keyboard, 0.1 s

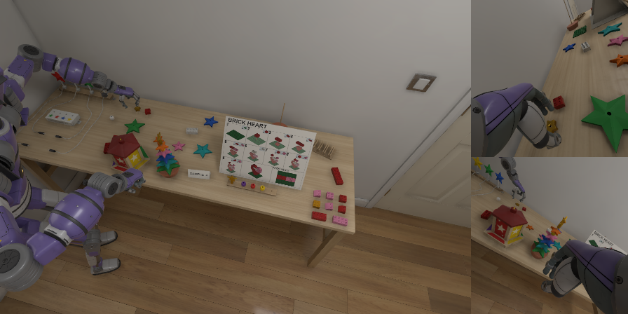R -380 937 536, 0 100 -1, 34 0 94, 12, tips 15 34 124, 24 61 125, 6 60 125, -10 40 66. L -588 1096 1178, 0 100 -1, -91 0 -41, 46, tips 15 -16 124, 24 -77 126, 6 -77 125, -10 -41 66. Base. Camera 1909, 1 80 59, 100 -2 0

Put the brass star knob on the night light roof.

L> a2 f6 w10 q2
